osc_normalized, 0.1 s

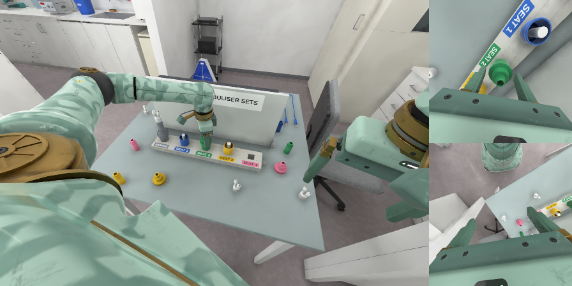R 344 -48 330, 0 0 -100, -12 99 0, 110. L 459 371 83, 0 -1 -100, 63 77 0, 61. Base. Head 39 48. Camera 120 50 577, 52 42 -74, 63 -78 0

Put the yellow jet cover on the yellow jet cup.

[0.000, 0.000, 0.000, 0.000, 0.000, 0.000, -1.00, -0.029, 0.005, 0.096, 0.000, -0.002, 0.027, -0.12, 0.000, 0.000, 0.000, 0.000, 0.000]
